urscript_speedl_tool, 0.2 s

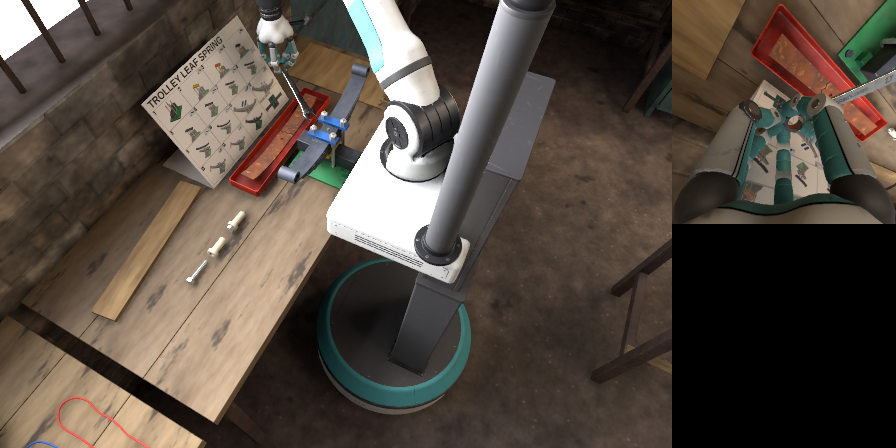R -168 899 1132, 7 99 -9, -68 -2 -73, 17, tips 0 -9 142, 15 -11 144, 16 24 147, -7 9 143, -7 -1 142. Base. Camera 1923, 0 85 53, 100 0 0

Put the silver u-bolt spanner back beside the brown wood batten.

speedl(in_tool([0.014, 0.011, 0.008, 0.00, -0.02, 0.13]), a=5)
rq_move(252)
set_thumb([0.000, 0.000, 0.000])
set_index([0.003, 0.006, -0.002])
set_middle([0.000, 0.000, 0.000])
set_ring([0.000, 0.000, 0.000])
set_little([0.000, 0.000, 0.000])
set_base([0.000, 0.000, 0.00])
